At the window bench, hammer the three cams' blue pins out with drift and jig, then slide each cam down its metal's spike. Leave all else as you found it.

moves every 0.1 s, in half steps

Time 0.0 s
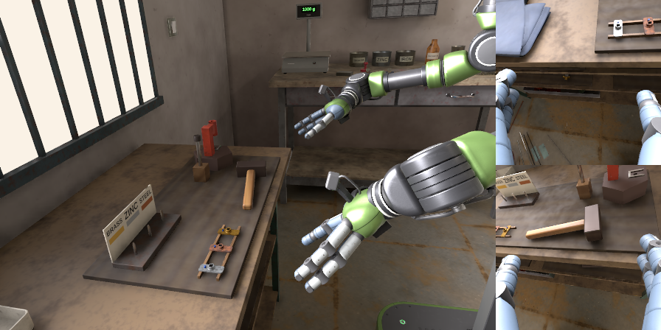C524 R538585493415552487497519598126t500425646i512574647m488574647e654530475 L520593361425565494516527595126t500575645i512426647m488426647e636530379

R502498500t500501500i500499500m500499500 L502498500t500499500i500501500m500501500
R502498498502498502500t500509500i500491500m500491500 L502500496498502500500t500491500i500509500m500509500
R502498494506496504500t500512500i500488500m500488500 L502500490494504502500t500488500i500512500m500512500
R500496488514492506500t500511500i500489500m500489500 L504502478486508504500t500489500i500511500m500511500
R498494480524488510500t500510499i500490499m500490499 L506502466476512506500t500489500i500511500m500511500
R496492472534482516500t500511500i500489500m500489500 L511504450464520506500t500489500i500511500m500511500
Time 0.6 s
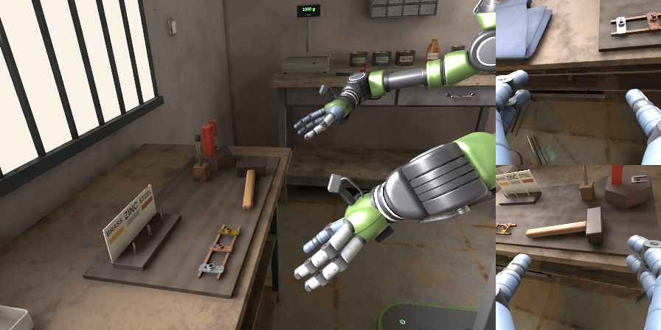C524 R538585492414550487492513599104t500439646i512560647m488560647e654530475 L520593358423564493519533592105t500562646i512440647m488440647e635530379

R494490464544474522500t500511500i500489500m500489500 L517504436452526507500t500489500i500511500m500511500
R492488456554466529500t500512500i500488500m500488500 L523504422442534505500t500489500i500511500m500511500
R491486450560462533500t500511500i500489500m500489500 L529504414434540505500t500489500i500511500m500511500
R493486446564458537500t500511500i500489500m500489500 L535502410430544501500t500489500i500511500m500511500
R493484446564454539500t500511500i500488500m500488500 L541500410430548495500t500489500i500511500m500511500
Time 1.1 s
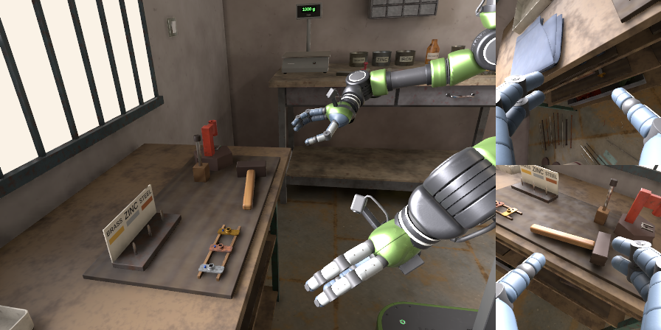C524 R535582482409537483471471591071t500456646i512543647m488543647e657530476 L524594342418556488537568563071t500545646i512456647m488456647e634530381

R493484446564452539500t500512500i500488500m500488500 L547496412430548489500t500489500i500512500m500512500
R493484446562450539500t500512500i500488500m500488500 L551492415430550485500t500488500i500512500m500512500
R491484448560450539500t500512500i500488500m500488500 L557490417432550479500t500488500i500512500m500512500
R491484448560448541500t500505499i500496499m500496499 L563486419434550473500t500498499i500502499m500502499
R491484448558448541500t500516495i500487497m500487497 L567482421436550467500t500489497i500509498m500509498
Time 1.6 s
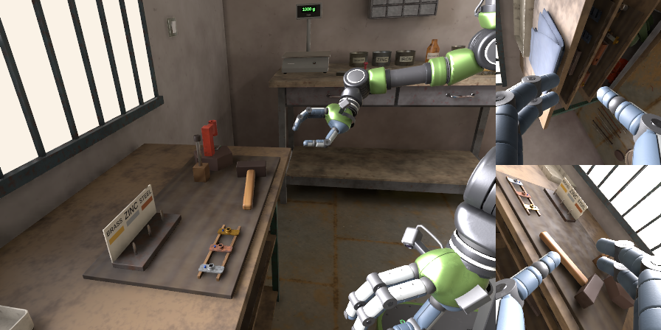C524 R533579470410522463459426554038t500472646i512527647m488527647e656530478 L535593324420560490559580507040t500529646i512472647m488472647e633530383

R493484448558446541500t500503499i500498499m500498499 L573478423438548461500t500495500i500505500m500505500
R493484448556446539500t500513497i500490498m500490498 L577474425442546455500t500490498i500508499m500508499
R493484450556444539500t500496502i500502501m500502501 L579468427447544449500t500480493i500516496m500516496
R491484450556444539500t500507498i500494499m500494499 L583464425451542443500t500496499i500503499m500503499
R491484450556444539500t500494502i500503501m500503501 L585460425453540438500t500506502i500497501m500497501
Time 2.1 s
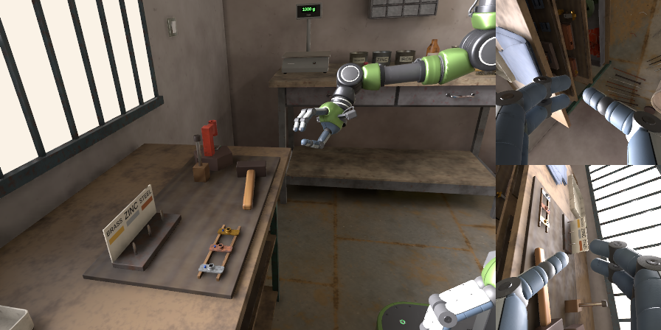C524 R532575459424518437473404504024t500480644i512521645m488521645e652531480 L551588308439579487574550455010t500512641i512485644m488485644e632530384

R491484450554444539500i500502501m500502501 L585458427459534436500
R491482450554442539500 L581456431465528438500i500495502m500495502
R491482450554442539500i500502501m500502501 L571460441473522444500t500503501
R491482448554442539500 L559466451479516452500
R491482448554442537500 L544474462484510462500
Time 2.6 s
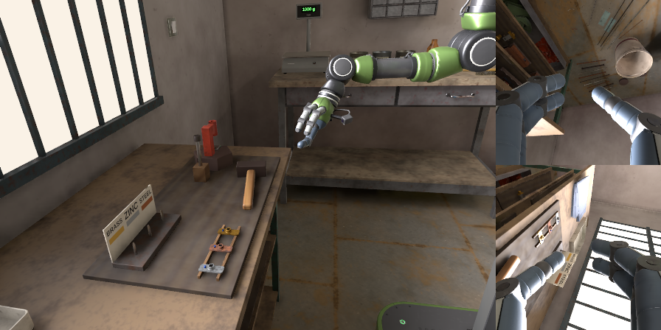C524 R530572447449529419509408461030t500476645i512523646m488523646e646531481 L568580294473593476573503432030t500524645i512477647m488477647e630530381

R491482448556442537500 L532482474490506474500
R491480450556442537500 L518488486494504484500
R491482450556442539500 L510494494
R491482450554444537500 L504496498
R491482448556444537500
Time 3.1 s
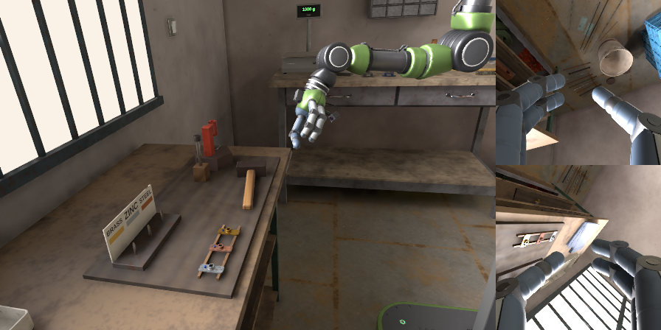C524 R528570436473553419552438442030t500476645i512523647m488523647e638531481 L573578290485595472571491430030t500524645i512477647m488477647e628531380

R491482448556444537500
R491482448556444539500
R491484450554448537500
R490484454552452535500
R494488460546460530500
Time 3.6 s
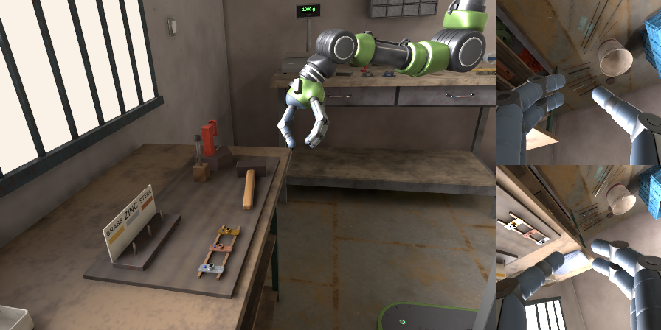C524 R526567426485577438586479453030t500476645i512523647m488523647e631530477 L572578290485595472571491430030t500524645i512477647m488477647e628531380

R496490468538466524500
R498492476528476518500
R498494486520484512500
R500496492510490508500
hold
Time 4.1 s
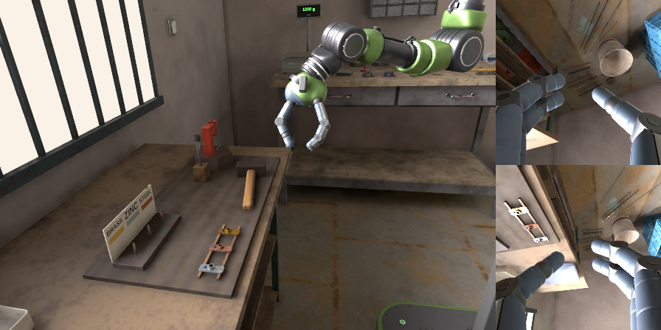C524 R524566421484587453594499467030t500476645i512523647m488523647e629530475 L572578290485595472571491430030t500524645i512477647m488477647e628531380

hold
R502500502500500500500
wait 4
R504498502 L504498502
R506496502
hold
